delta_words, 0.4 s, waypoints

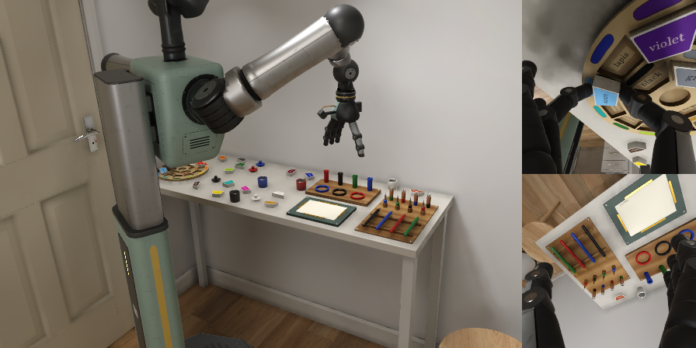R 235 524 1487, 0 100 0, -48 0 88, 126, tips 0 -75 145, 23 74 147, 0 74 147, -23 74 147. L -472 766 2017, 3 96 -27, 90 9 42, 28, tips 0 20 142, 23 -83 143, 0 -25 147, -23 -82 143. Base. Camera 797, -2 38 93, 100 6 0

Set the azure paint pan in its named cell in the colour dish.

R away 1i500500500m500500500r500500500 L left 1 down 5 near 1 tipleft 1 open 17t500516504i500482488m500498500r500481487 B500500500
